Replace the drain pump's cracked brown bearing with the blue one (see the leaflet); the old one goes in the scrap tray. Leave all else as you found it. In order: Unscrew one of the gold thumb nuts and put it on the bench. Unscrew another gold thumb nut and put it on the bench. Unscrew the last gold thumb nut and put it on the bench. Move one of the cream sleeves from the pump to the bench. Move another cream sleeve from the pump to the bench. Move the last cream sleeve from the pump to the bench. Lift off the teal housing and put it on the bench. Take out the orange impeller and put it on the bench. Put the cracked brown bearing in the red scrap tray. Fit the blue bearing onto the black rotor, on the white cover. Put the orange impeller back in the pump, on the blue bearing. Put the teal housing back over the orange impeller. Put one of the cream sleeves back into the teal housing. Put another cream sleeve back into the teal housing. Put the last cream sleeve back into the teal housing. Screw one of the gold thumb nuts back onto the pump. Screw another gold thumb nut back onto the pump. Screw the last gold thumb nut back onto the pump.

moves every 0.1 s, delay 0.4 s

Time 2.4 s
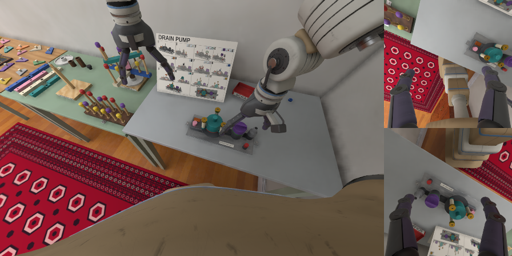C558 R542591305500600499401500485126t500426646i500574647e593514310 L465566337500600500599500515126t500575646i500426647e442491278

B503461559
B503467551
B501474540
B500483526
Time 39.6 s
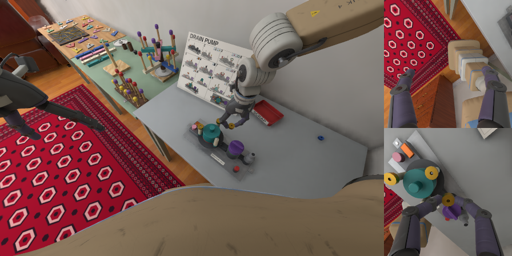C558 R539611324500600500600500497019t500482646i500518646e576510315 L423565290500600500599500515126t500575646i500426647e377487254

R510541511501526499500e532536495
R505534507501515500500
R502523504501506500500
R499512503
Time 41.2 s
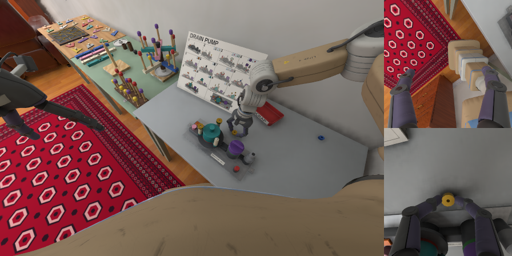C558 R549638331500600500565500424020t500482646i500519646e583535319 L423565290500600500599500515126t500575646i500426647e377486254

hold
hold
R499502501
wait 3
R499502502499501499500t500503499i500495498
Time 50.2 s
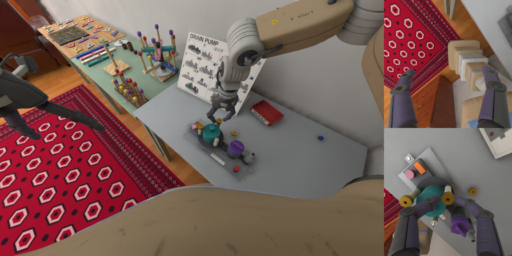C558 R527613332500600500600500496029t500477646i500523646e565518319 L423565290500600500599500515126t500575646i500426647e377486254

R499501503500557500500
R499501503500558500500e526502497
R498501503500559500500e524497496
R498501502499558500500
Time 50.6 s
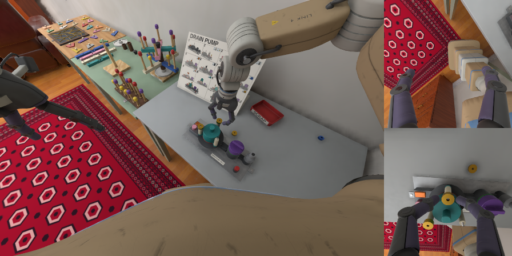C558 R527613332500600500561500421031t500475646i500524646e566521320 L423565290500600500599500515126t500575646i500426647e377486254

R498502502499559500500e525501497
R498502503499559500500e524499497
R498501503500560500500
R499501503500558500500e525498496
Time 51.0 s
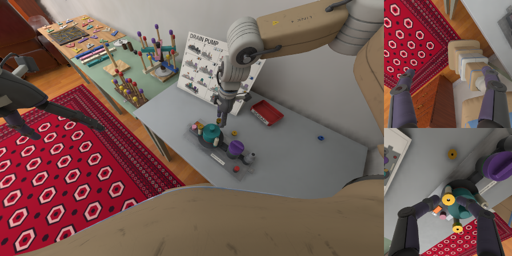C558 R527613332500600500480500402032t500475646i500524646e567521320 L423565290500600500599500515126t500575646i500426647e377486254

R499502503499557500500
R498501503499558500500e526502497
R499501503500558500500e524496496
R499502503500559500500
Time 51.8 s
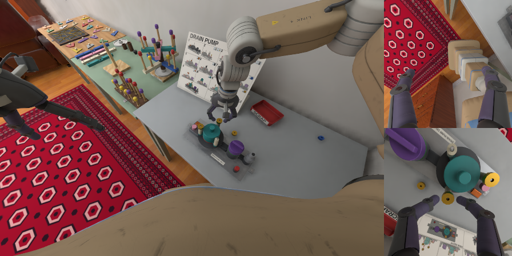C558 R527613332500600500407500537032t500475646i500524646e567521320 L423565290500600500599500515126t500575646i500426647e377486254

hold
R499501503500502499500
hold
hold
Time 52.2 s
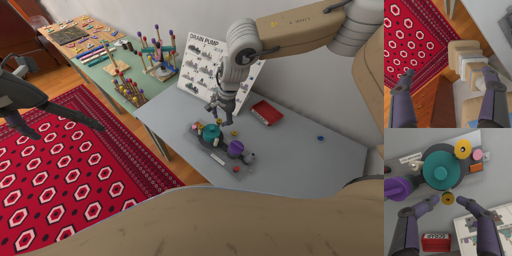C558 R527614332499600500463500593032t500475646i500524646e567523321 L423566290500600500599500515126t500575646i500426647e377487254

R498503502500498500500t500504500i500496500
R498503502500497500500
R498502503500497500500t500504500i500496500
R498501503500497500500t500504500i500496500
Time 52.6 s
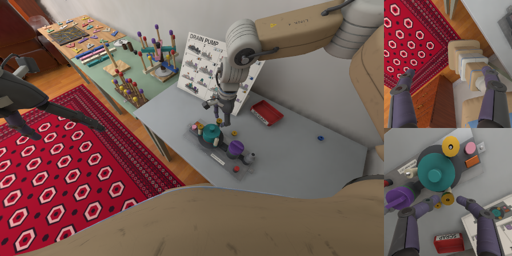C558 R527614332500600500467500594032t500475646i500524646e567523321 L423566290500600500599500515126t500575646i500426647e377487254

R499502503500495500500t500500501i500499500
R499502503500490499500t500505499i500493498
R499501503500472499500t500511496i500484494e522494496
R498501503499453500500t500516493i500477490
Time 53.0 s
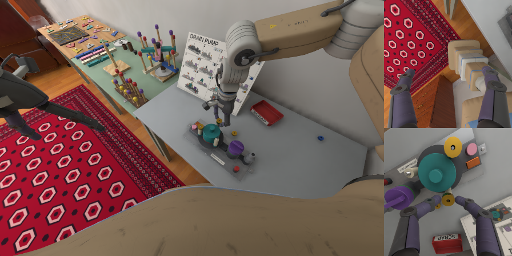C558 R527614332500600500464500593024t500480646i500520646e567523321 L423566290500600500599500515126t500575646i500426647e377487254

R498501503499444500500
R498501503500442500500t500516494i500477491e521490495
R498501502501443500500
R498500502500441499500
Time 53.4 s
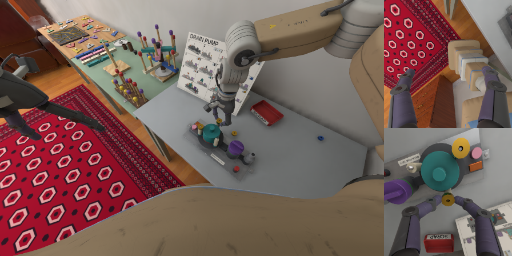C558 R527615332500600500438500578019t500482646i500517646e566522320 L423566290500600500599500515126t500575646i500426647e377487254

R498501503500442499500i500478490e520489495
R499501503500442499500
R499501502500443500500
R499501503500442500500
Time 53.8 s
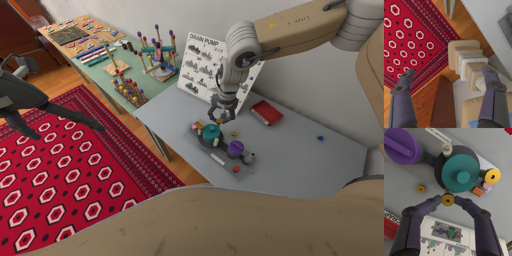C558 R527614332499600500400499504018t500482646i500517646e564518320 L423566290500600500599500515126t500575646i500426647e377487254

R499501503500442499500e523496497
R499501503500442499500
R498501503500442499500e524499498
R498501503500443500500
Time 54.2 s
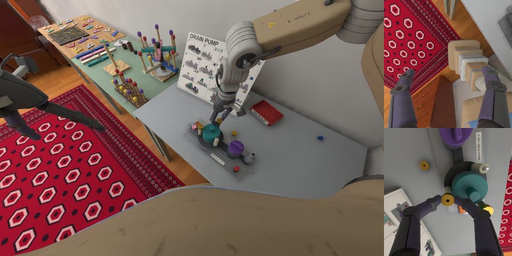C558 R527614332499600500432499427018t500482646i500516646e563515319 L423565290500600500599500515126t500575646i500426647e377487254

R499501503500443500500e525497497
R499501503501442500500e525498497
R498501503501442500500
R498501503500443500500e525499498
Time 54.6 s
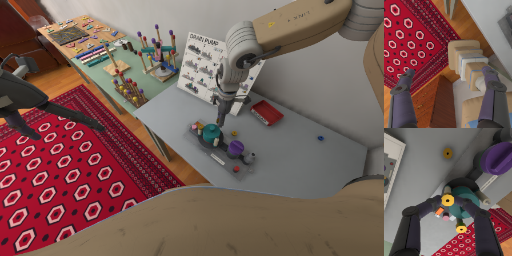C558 R527614332500600500511500401018t500482646i500517646e563515318 L423565290500600500599500515126t500575646i500426647e377487254

R498501503500443499500
R498501503500442499500e525499498
R498500503500442500500
R499501503500443500500e526497497
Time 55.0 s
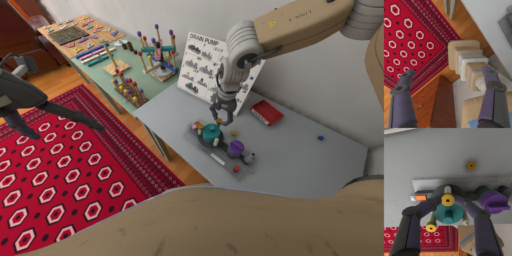C558 R527614332500600500583500444018t500482646i500517646e563514318 L423565290500600500599500515126t500575646i500426647e377486254

R499501503500443500500e527500498
R499500503500443500500
R498501503500443500500
R498501503500446499500
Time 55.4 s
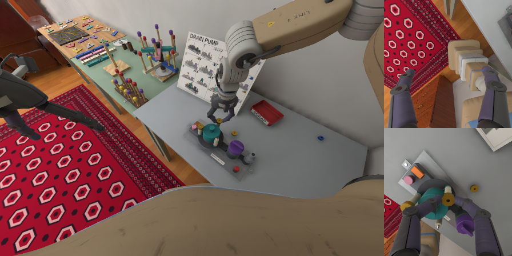C558 R527614332500600500596500527018t500483646i500517646e562514318 L423565290500600500599500515126t500575646i500426647e377487254

R498501503500466499500
R498501503500488500500
hold
hold
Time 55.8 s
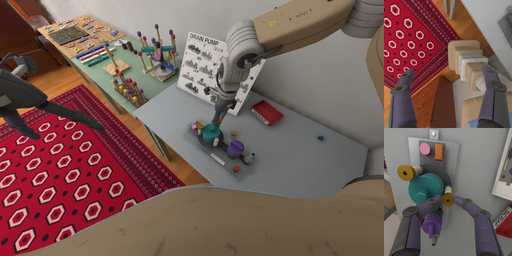C558 R527614332500600500544500590018t500483646i500517646e561512318 L423565290500600500599500515126t500575646i500426647e377486254

R498501503500502500500t500511495i500482493
R498500503500507500500t500504499i500494498
R499499503500527500500t500499500i500501500
R499498503500547500500t500497500i500503500
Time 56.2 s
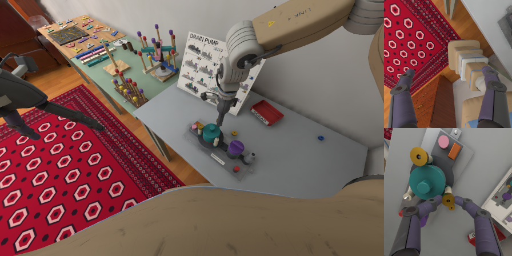C558 R527614332500600500525500597018t500483646i500517646e561512317 L423565290500600500599500515126t500575646i500426647e377486254

R499499503499556499500t500495500i500504500
R499501503499559499500t500495500i500505500
R499502503500560499500i500504500
R500502503500559500500i500502500e529505499
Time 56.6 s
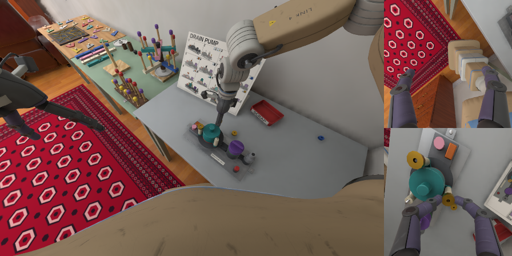C558 R527613332499600500550500587022t500481646i500519647e563513318 L423565290500600500599500515126t500575646i500426647e377486254

R500501503500559500500
R499501503500558500500i500499500
R498502503500558499500
R498502503500559499500
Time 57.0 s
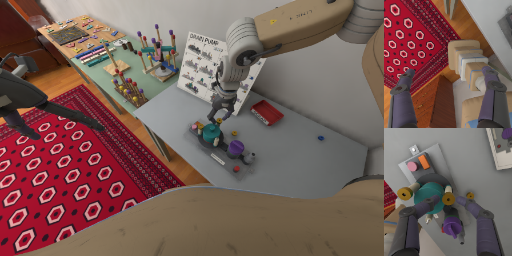C558 R527613332500600500598500517032t500476646i500524647e565516319 L423565290500600500599500515126t500575646i500426647e377486254

R499501503500558500500
R499501503500559500500
R498502503499559500500e525500497
R498502503499559500500e524496496
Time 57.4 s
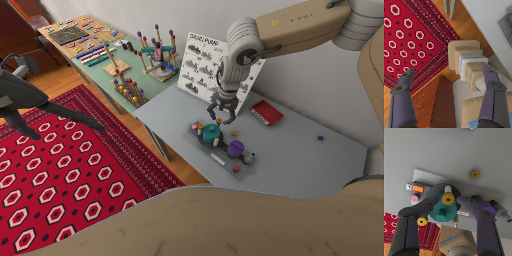C558 R527613332500600500577500436032t500475646i500524647e566520320 L423565290500600500599500515126t500575646i500426647e377487254

R498501502500559500500
R499501503500558500500e525498496
R499501503499559500500
R498501503499559500500e526502497
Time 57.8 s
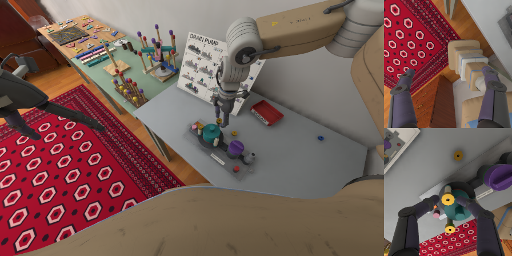C558 R527613332500600500500500400032t500475646i500524647e566521320 L423565290500600500599500515126t500575646i500426647e377487254

R498502503500559500500e524499497
R499502503500559499500
R499501503499558500500e526501497
R499502503499558500500e526497496
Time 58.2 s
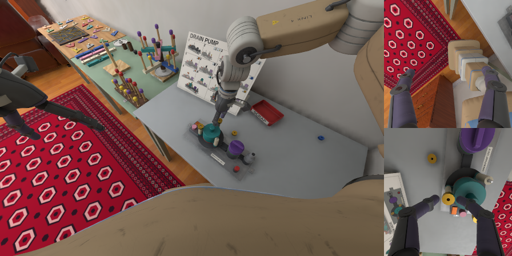C558 R527613332499600500424499435032t500475646i500524647e567522320 L423565290500600500599500515126t500575646i500426647e377486254

R498501502500558500500
R498501503500559500500e526501497
R499503503500558500500e525500497
R499504503500554500500
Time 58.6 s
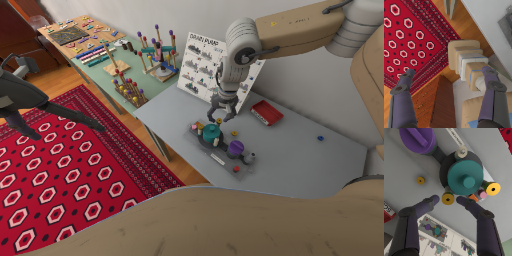C558 R527613332500600500401500517032t500475646i500524647e566522320 L423566290500600500599500515126t500575646i500426647e377487254

R498504503500534500500
R499502503500512500500
hold
hold
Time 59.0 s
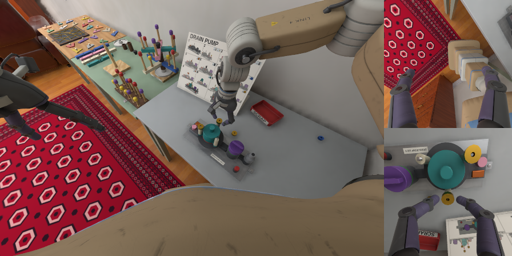C558 R527614332500600500449500586032t500475646i500524647e567523321 L423566290500600500599500515126t500575646i500426647e377487254

R498502503
hold
hold
R498502504
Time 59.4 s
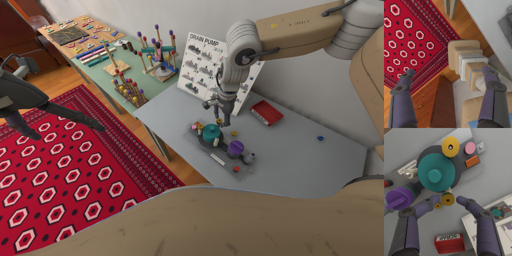C558 R527614332499600500468500595032t500475646i500524647e567523321 L423566290500600500599500515126t500575646i500426647e377487254

hold
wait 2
R499501502499499499500t500506500i500495500
R499500502499498499500
R498501502500497499500t500506500i500495500
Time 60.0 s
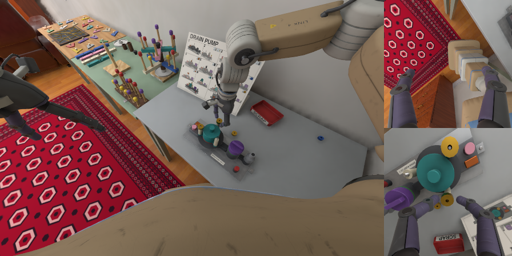C558 R527614332499600500468500595032t500475646i500524647e567524321 L423566290500600500599500515126t500575646i500426647e377487254

R498501502500497500500t500502500i500498500
R499501503500495500500t500506498i500492498
R499501503500490500500t500511495i500483493e524496496
R498502503500472499500t500516493i500477489
R498501503499453499500i500478490
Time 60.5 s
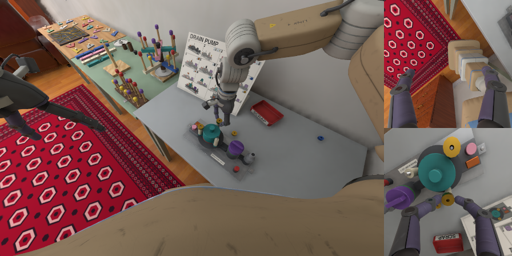C558 R527614332500600500464500593022t500481646i500520647e566523321 L423566290500600500599500515126t500575646i500426647e377487254

R499501503499444500500t500516493i500477490e523490495
R499501503500443500500
R498501502500442500500
R498501503499442500500
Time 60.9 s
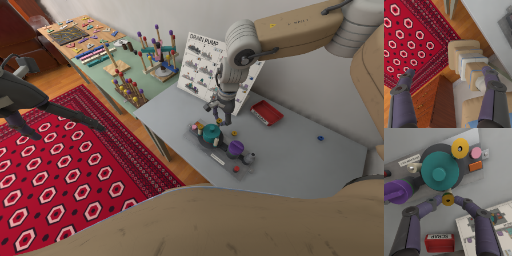C558 R527614332501600500438500578018t500482646i500517646e565522320 L423566290500600500599500515126t500575646i500426647e377487254

R498501503499442500500e521489495
R498500503500442500500
R498500503500442500500
R498501503500441500500
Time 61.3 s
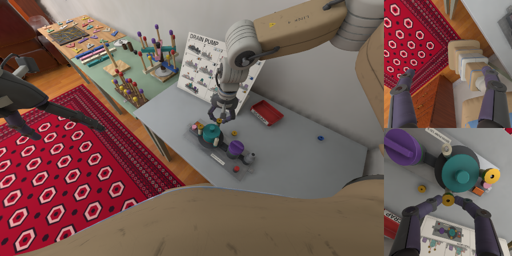C558 R527614332500600500400500505018t500482645i500517646e564518320 L423565290500600500599500515126t500575646i500426647e377487254

R498501503500442500500
R499500502500442500500e523494496
R498500502500441500500e525497497
R498501503500442500500e526500498
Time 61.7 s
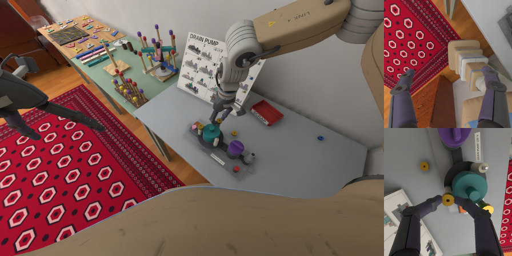C558 R527614332500600499431499428018t500482645i500517646e563515319 L423565290500600500599500515126t500575646i500426647e377487254

R499501503500443500500
R499500503500444500500e525499498
R498501503500442499500
R498501503500441500500e526499498
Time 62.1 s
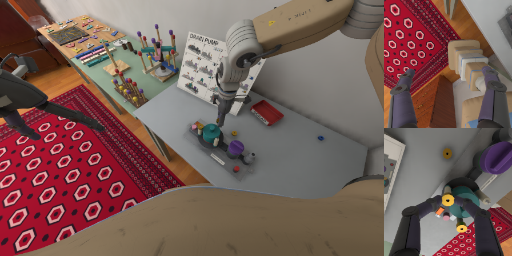C558 R527614332500600499511499401018t500482645i500517646e562514318 L423565290500600500599500515126t500575646i500426647e377486254

R499500502500441500500
R499501502500443500500e525496497
R499501503500443500500e526499498
R499500503500443500500
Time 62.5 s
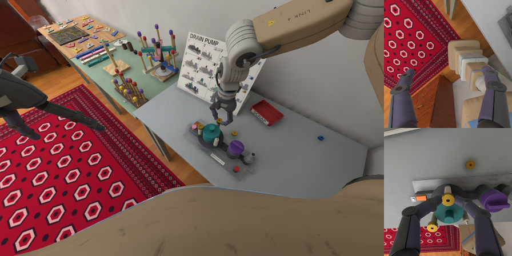C558 R527614332501600499582499443018t500483645i500517646e562514318 L423565290500600500599500515126t500575646i500426647e377487254

R499500503500442500500e527502499
R499501503500443500500
R499501503500443500500
R498500503500447499500
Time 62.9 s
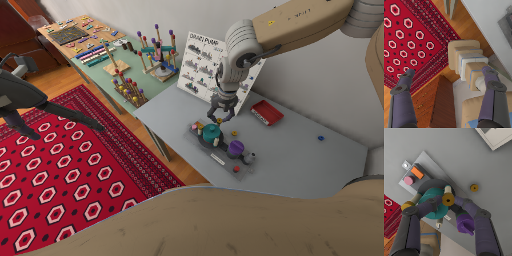C558 R527614332500600500597500525018t500483645i500517646e562513318 L423565290500600500599500515126t500575646i500426647e377486254

R499500503499467499500
R499501503499488500500
R499501503500498500500
hold
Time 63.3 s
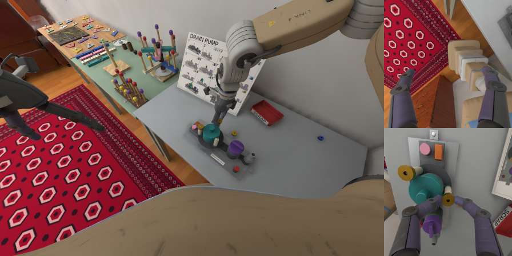C558 R527614332500600500545500589018t500483645i500517646e561512318 L423565290500600500599500515126t500575646i500426647e377487254

Rt500512496i500482493
R499500503500502500500t500504499i500494498
R499500503500507500500t500499500i500501500
R499500503500526499500t500497500i500503500
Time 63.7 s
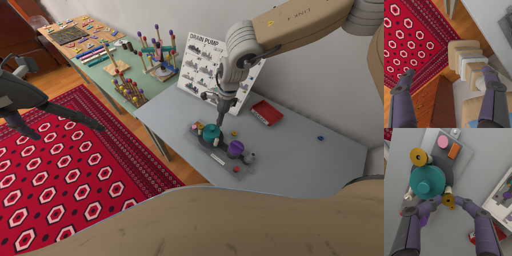C558 R527614332500600500526500597018t500483645i500517646e561512318 L423565290500600500599500515126t500575646i500426647e377487254

R499499503500547499500t500496500i500504500
R498499503500557500500
R499500503500558500500e529504499
R499502503500557499500t500499500i500501500
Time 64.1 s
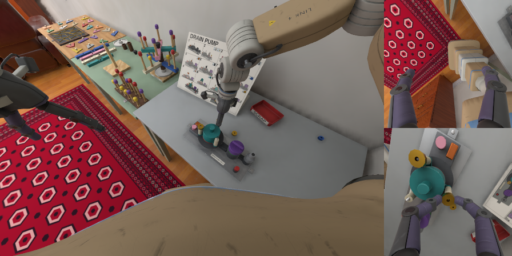C558 R527613332500600500542500591023t500480646i500520646e562513318 L423565290500600500599500515126t500575646i500426647e377487254

R499502503500558499500t500498500i500501500
R499501503500560500500i500501500
R499501503500558500500i500501500
R498502503500558499500
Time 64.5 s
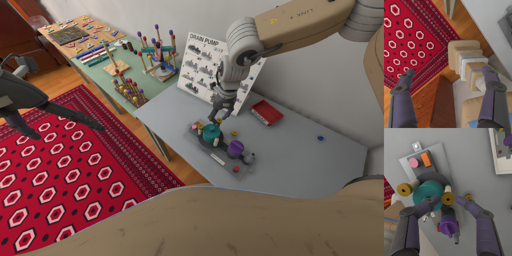C558 R527613332500600499596500528028t500477646i500522646e564515319 L423565290500600500599500515126t500575646i500426647e377487254

R498502503500558499500e526504498
R498501503500558499500
R499501503500558500500
R499502503500558500500e527501497
